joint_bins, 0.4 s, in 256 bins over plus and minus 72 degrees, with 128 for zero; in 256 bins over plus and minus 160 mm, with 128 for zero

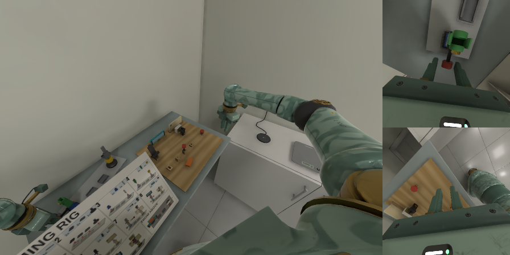R joints 74 55 -81 72 112 -98 132, 509 -422 1050, 1 0 -100, -100 -9 -1, 20. L joints 43 58 -65 81 90 -69 -1, 450 399 911, 14 -11 -98, -64 -77 -1, 40. Torso joints 482. Base. Camera 103 -35 1526, 68 -31 -67, -41 -91 0

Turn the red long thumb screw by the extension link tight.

128 128 128 128 128 128 128 46 126 124 124 122 123 137 125 93 129 128 128 128
